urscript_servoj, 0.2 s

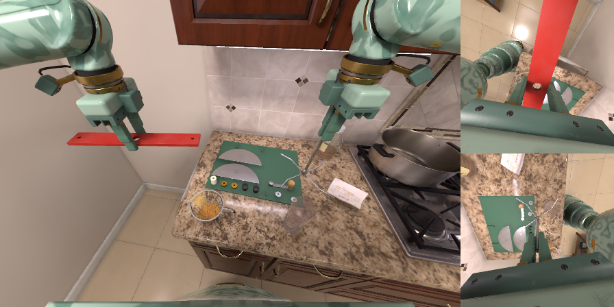R joints 122 49 -98 111 153 -118 12, 395 -221 378, 1 0 -100, -100 0 -1, 7. L joints 118 50 -96 112 150 -119 12, 396 225 362, 0 0 -100, 100 0 0, 40. Torso joints 466. Base. Head 0 45. Camera 112 0 596, 71 0 -71, 0 -100 0
servoj([2.1251, 0.8580, -1.7160, 1.9369, 2.6628, -2.0674, 0.2007]) # right
rq_move(239) # right
servoj([2.0514, 0.8811, -1.6741, 1.9556, 2.6214, -2.0727, 0.2076]) # left
rq_move(163) # left
set_torso([0.466])
set_base([0.000, 0.000, 0.0000])
set_head([0.0013, 0.7845])

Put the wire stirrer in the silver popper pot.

servoj([2.1253, 0.8648, -1.7154, 1.9399, 2.6628, -2.0682, 0.1984]) # right
rq_move(255) # right
servoj([2.0552, 0.8761, -1.6747, 1.9564, 2.6245, -2.0728, 0.2132]) # left
rq_move(187) # left
set_base([-0.001, -0.002, -0.0001])
